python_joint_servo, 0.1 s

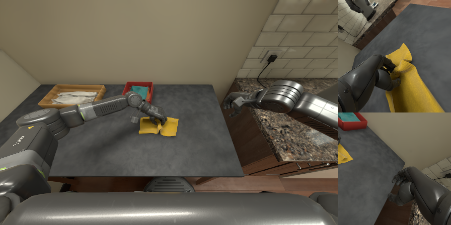R joints 53 76 -54 132 57 -69 48, 394 -283 173, 0 0 -100, 99 14 0, 34, tips 15 22 124, 21 71 125, 4 71 125, -12 71 121, -27 74 109. L joints 64 37 -85 92 94 -50 -45, 423 61 15, 1 -1 -100, -1 100 -1, 21, tips 15 -29 124, 21 -64 125, 4 -64 125, -13 -63 122, -28 -64 109. Torso joints 369. Base. Head 0 53. Camera 67 -2 593, 60 0 -80, 0 -100 0
right.servo_j([0.931, 1.334, -0.948, 2.298, 0.993, -1.202, 0.842])
right.gripper.move(0.034)
right.move_thumb(0.015, 0.022, 0.124)
right.move_index(0.021, 0.071, 0.125)
right.move_middle(0.004, 0.071, 0.125)
right.move_ring(-0.012, 0.071, 0.121)
right.move_little(-0.027, 0.074, 0.109)
left.servo_j([1.113, 0.650, -1.486, 1.612, 1.649, -0.869, -0.790])
left.gripper.move(0.021)
left.move_thumb(0.015, -0.029, 0.124)
left.move_index(0.021, -0.064, 0.125)
left.move_middle(0.004, -0.064, 0.125)
left.move_ring(-0.013, -0.063, 0.122)
left.move_little(-0.028, -0.064, 0.109)
torso.move(0.369)
base.move(0.000, 0.000, 0.000)
head.move(0.000, 0.918)

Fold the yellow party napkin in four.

right.servo_j([0.932, 1.333, -0.948, 2.297, 0.994, -1.203, 0.842])
right.move_middle(0.004, 0.072, 0.125)
right.move_little(-0.027, 0.074, 0.110)
left.servo_j([1.106, 0.662, -1.488, 1.612, 1.649, -0.872, -0.801])
left.gripper.move(0.013)
left.move_thumb(0.015, -0.033, 0.124)
left.move_index(0.021, -0.059, 0.125)
left.move_middle(0.004, -0.059, 0.125)
left.move_ring(-0.013, -0.058, 0.122)
left.move_little(-0.028, -0.059, 0.109)
